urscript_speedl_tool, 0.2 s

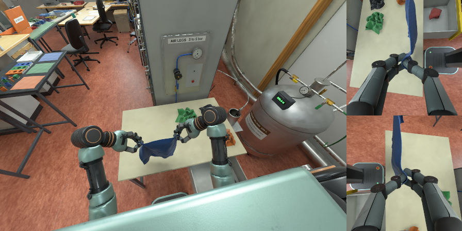R 23 547 290, -57 82 6, -20 -21 96, 0, tips 0 -5 146, 12 6 148, -12 4 146. L -168 547 251, 49 82 28, 20 21 -96, 0, tips 0 4 145, 12 -3 147, -12 -2 147. Base. Head -12 52. Camera 1635, 0 79 61, 100 0 0

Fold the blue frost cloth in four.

speedl(in_tool([-0.044, -0.016, 0.070, 0.00, 0.00, 0.00]), a=5) # right
rq_move(255) # right
set_thumb([0.000, 0.000, 0.000]) # right
set_index([0.000, 0.000, 0.000]) # right
set_middle([0.000, 0.000, 0.000]) # right
speedl(in_tool([-0.047, 0.019, 0.071, 0.00, 0.00, 0.00]), a=5) # left
rq_move(255) # left
set_thumb([0.000, 0.000, 0.000]) # left
set_index([0.000, 0.000, 0.000]) # left
set_middle([0.000, 0.000, 0.000]) # left
set_base([0.000, 0.000, 0.00])
set_head([0.00, 0.00])
